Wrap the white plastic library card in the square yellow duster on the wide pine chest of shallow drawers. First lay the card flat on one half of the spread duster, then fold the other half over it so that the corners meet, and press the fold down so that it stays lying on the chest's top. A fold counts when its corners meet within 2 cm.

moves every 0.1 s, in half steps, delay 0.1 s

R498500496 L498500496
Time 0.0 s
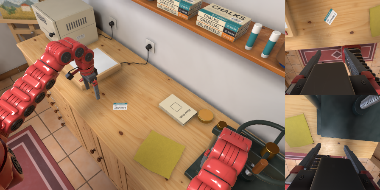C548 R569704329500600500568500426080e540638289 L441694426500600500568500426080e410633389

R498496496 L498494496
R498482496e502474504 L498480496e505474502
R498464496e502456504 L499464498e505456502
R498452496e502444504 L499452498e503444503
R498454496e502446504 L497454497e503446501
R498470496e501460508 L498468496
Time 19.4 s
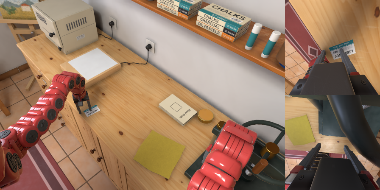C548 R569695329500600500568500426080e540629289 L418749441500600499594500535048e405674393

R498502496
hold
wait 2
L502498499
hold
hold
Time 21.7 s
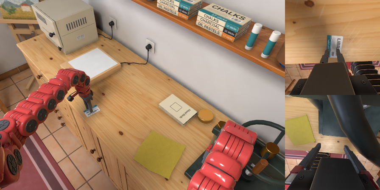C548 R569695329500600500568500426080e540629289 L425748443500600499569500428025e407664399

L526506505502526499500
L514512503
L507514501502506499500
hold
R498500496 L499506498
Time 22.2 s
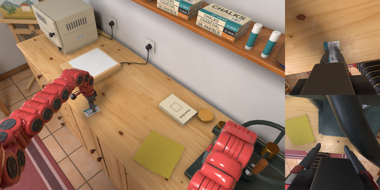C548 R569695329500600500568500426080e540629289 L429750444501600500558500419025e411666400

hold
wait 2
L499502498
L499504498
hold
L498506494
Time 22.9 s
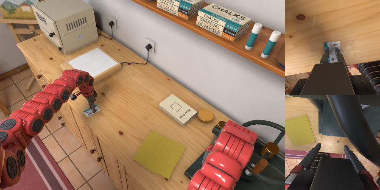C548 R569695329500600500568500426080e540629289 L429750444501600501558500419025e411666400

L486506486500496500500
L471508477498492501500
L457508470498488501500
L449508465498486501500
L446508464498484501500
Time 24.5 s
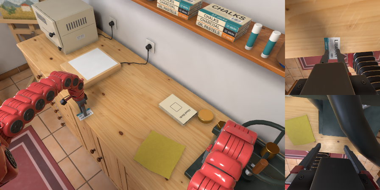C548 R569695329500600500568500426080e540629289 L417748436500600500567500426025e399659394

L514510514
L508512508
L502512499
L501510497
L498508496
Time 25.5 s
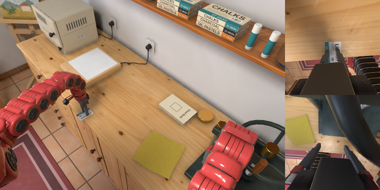C548 R569695329499600500568500426080e540629289 L419750438500600500568500427025e402661396

L486496486
L492488490
L496486495
hold
L498496496
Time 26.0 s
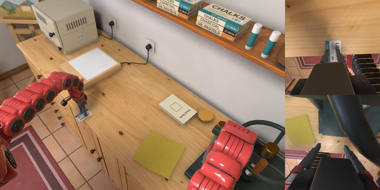C548 R569695329500600500568500426080e540629289 L417749436500600500571500430025e399659394

hold
hold
hold
L494500492500502500540
L488500486500504500540
L481500480500504500540
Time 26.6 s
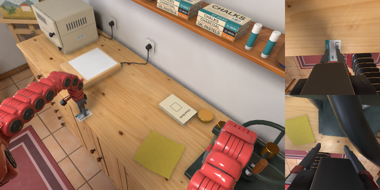C548 R569695329500600500568500426080e540629289 L416748436500600500571500429026e399659394

L477502477500506500534
L479502476499506498500e485486491
L479502476499506498500e488478492
L482502477499506498500e499466498
L479502481500506500500e506460498
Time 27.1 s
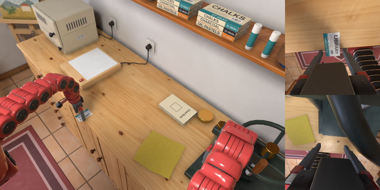C548 R569695329499600500568500426080e540629289 L412749431501600500568500426067e396657391

L483512485e509472501
L489516494
L496518495
hold
hold
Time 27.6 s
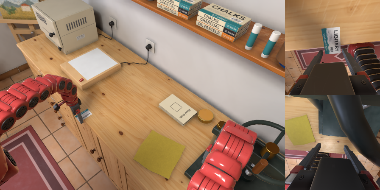C548 R569695329500600500568500426080e540629289 L410751430501600500566499425067e396653392

hold
L501500497503500501483
hold
L501500497500500500500
L499500498
L499500498500500500494
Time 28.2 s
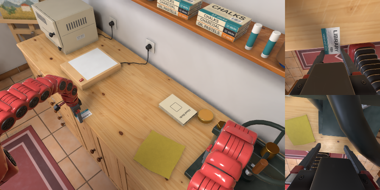C548 R569695329500600500568500426080e540629289 L410751429500600500566500425054e397653392

hold
hold
hold
hold
L499494498
L499486498
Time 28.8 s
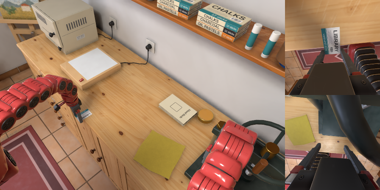C548 R569695329500600500568500426080e540629289 L410751429500600500566500425053e397653392

L499476498e503476497
L499470498e511466500
L499476498e512470504
Le511480506
hold
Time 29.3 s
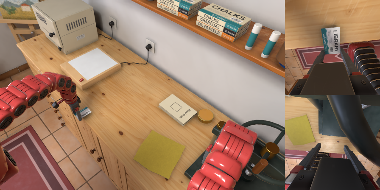C548 R569695329500600500568500426080e540629289 L410747430500600501566500425053e398649391

hold
hold
hold
L538494504500496500500
L580490510500494500500
L618486512500492500500
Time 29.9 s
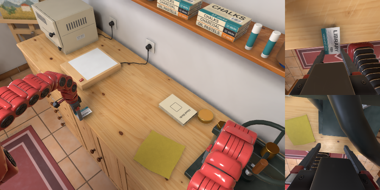C548 R568695329500600500568500426080e540629289 L412746430500600500567500426053e399648392

L632486506500492500500e583508511
L635486492500492500500e579510498
L635486477502490499500e574518485
L628488460502490499500e573516477
L628490447502490499500e577514472
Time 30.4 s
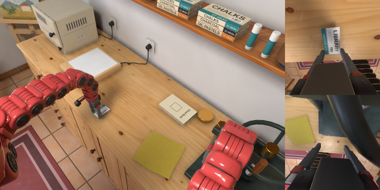C548 R569695329500600500568500426080e540629289 L440743430499600500571500430053e416649393

L625490442499490498500e580502473
L623492436499490498500e584500472
L621492433499492498500
L620494429500492500500
L618494425500492500500
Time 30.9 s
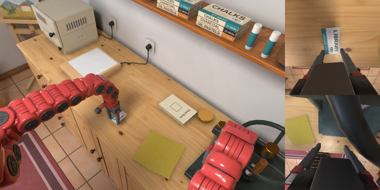C548 R569695329499600500568500426080e540629289 L466741417500600500576500435053e432651386

L617496421500490500500
L613498417502490499500
L609500414501490497500
L605502409499490498500
L602502406499492498500
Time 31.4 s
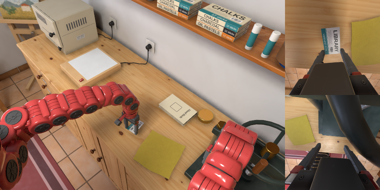C548 R569695329499600500568500426080e540629289 L490741400500600501580500441053e450651377

L600504402500492500500
L600506400500492500500
L600508400500490500500
L598508401499490498500
L594510403501492497500
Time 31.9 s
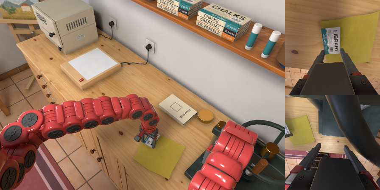C548 R569695329500600500568500426080e540629289 L512741381500600500584500446053e467652366

L588510409
L576512421502498499500
L561514438
L543522456
L527526471
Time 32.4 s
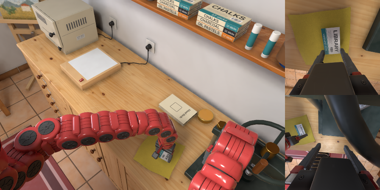C548 R569695329499600500568500426080e540629289 L529744364500600500586500449053e482656354

L513528484
L504526494
hold
L497510499
hold
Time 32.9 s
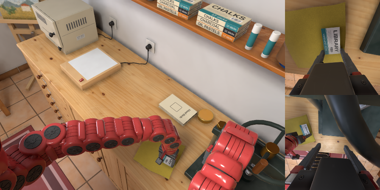C548 R569695329499600500568500426080e540629289 L532749361500600501586500448053e486661350

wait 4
L496502500
hold
hold
L496500502
hold
hold
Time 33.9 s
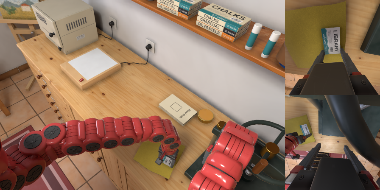C548 R569695329499600500568500426080e540629289 L531749361500600501586500448053e486661350

hold
L497500499500498500511
hold
hold
hold
hold
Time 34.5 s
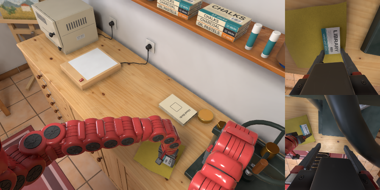C548 R569695329499600500568500426080e540629289 L531749361500600501586500449061e486661350

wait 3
L493488505
L484466513
Re500494506 L465454532e475450530
Re500496506 L444462553e460450545
L428480571498500501500e449462556
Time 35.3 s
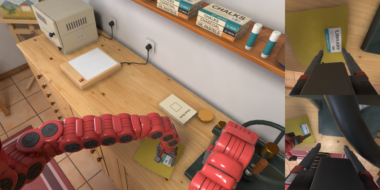C548 R569695329499600500568500426080e540629289 L529745363500600501586500449064e484657352

L420496579
L425502574
L434504564
L443504552
L453502543
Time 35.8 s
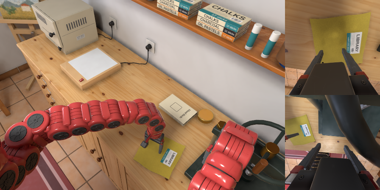C548 R569695329499600500568500426080e540630289 L515743378500600500586500449064e473651363

L467502531
hold
L492500508
L496500502
hold
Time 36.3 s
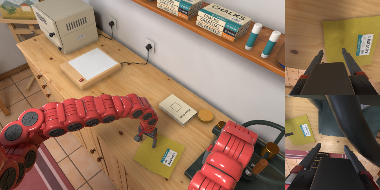C548 R569695329499600500568500426080e540630289 L509743384500600500586500449064e468651367

hold
L494514502500500500492
L491526504
L491534504499500498500
L494532502498500496500
L498526501498500494500
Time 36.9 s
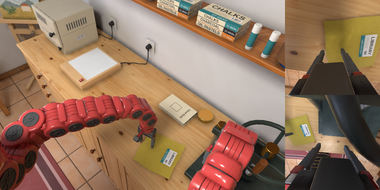C548 R569695329499600500568500426080e540630289 L507746385500600500586500449056e468653367

L497522499
hold
L497508499
hold
hold
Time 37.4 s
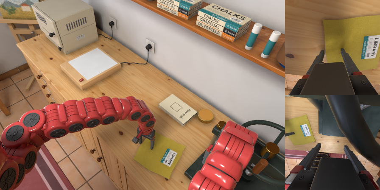C548 R569695329499600500568500426080e540630289 L507750385502600499586497449056e467655368

L499504498500500500460
L499504498500500500460
L497504499500500500460
L497504499500500500490
L496504500500500500490
L496506500500500500491
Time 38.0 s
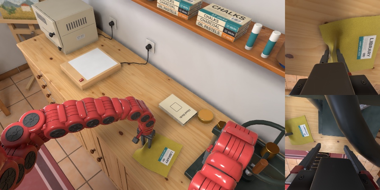C548 R569695329499600500568500426080e540630289 L508750385503600498586497449018e467655369

L496506500501500502492
L496506500501500502492
L496506500501500502495
hold
hold
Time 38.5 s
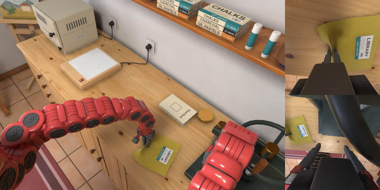C548 R569695329499600500568500426080e540630289 L508750385503600499586497449009e467655368

hold
hold
hold
L496506502500500500490
hold
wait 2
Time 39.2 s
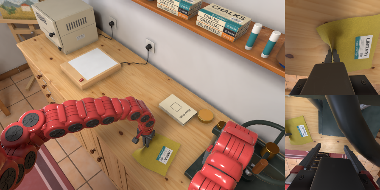C548 R569695329499600500568500426080e540630289 L508750385503600499586497449005e467655368

L499488498501498502500
L505470496
L517452489502500504500
L528444480
L543448469502502504500e531494481
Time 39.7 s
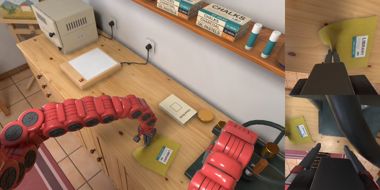C548 R569695329499600500568500426080e540630289 L509745384502600499586498449005e467653368

Re502496504 L555460464502500504500e538512478
L561482460
L564500461
L561518464
L553532465
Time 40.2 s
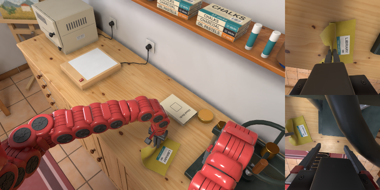C548 R569695329499600500568500426080e540630289 L521738377500600499586500449005e475654363

L539538473
L527536480
L512526488
hold
hold
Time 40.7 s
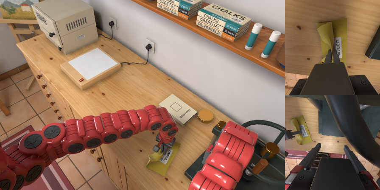C548 R569695329499600500568500426080e540630289 L529745372500600500586500449005e484661357

hold
hold
hold
hold
hold
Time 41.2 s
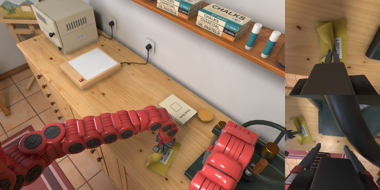C548 R569695329499600500568500426080e540630289 L529745373500600500586500449005e484661357

hold
hold
hold
hold
L499502498500500500535
L503504497
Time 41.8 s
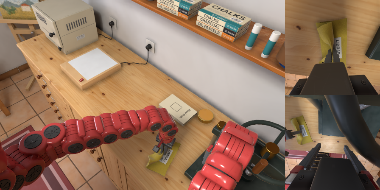C548 R569695329499600500568500426080e540630289 L529745373500600500586500449005e484661357

L507504495
L506504493
L508502492
L508502492502500499500
L515500489503500497500
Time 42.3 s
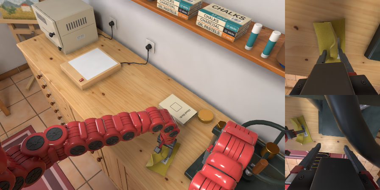C548 R569695329499600500568500426080e540630289 L530746372500600500586500449040e485662355

L524500484504500494500
L530500479503500492500
L535498475503500492500
L534494477503500492500
L532488478503500492500
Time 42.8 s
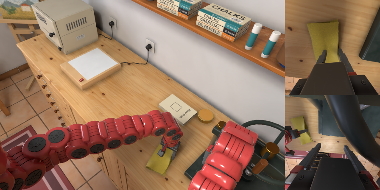C548 R569695329499600500568500426080e540630289 L535746369503600502586498449040e488663352

L525482483504500494500
L520476485502500495500
L515474489
L511476491501500497500
L504484494
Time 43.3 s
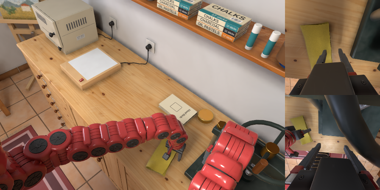C548 R569695329499600500568500426080e540630289 L541742365507600504586496449040e490662349

hold
hold
hold
hold
hold
L478502509498500505476
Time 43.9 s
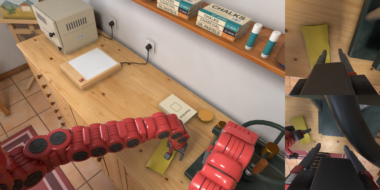C548 R569695329499600500568500426080e540630289 L542740364508600504586495449040e490661348

L455504523495500509500
L434506534494500511500
L424506540494500511500
L422508541
L427512537
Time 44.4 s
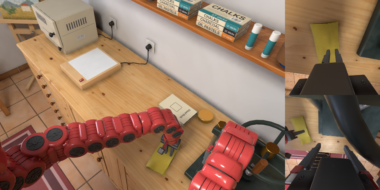C548 R569695329499600500568500426080e540630289 L533741370502600501586499449016e486661353

L442522528
L460532519e478502524
L480534508498500501500e494510511
L491532504e502512506
L493528499e506514504
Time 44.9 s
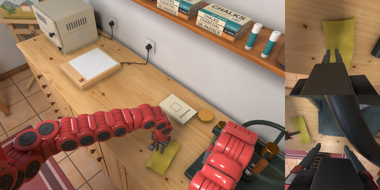C548 R569695329499600500568500426080e540630289 L523746375500600500586500449016e478662359

L496522500
L497514499
L497510499
hold
hold
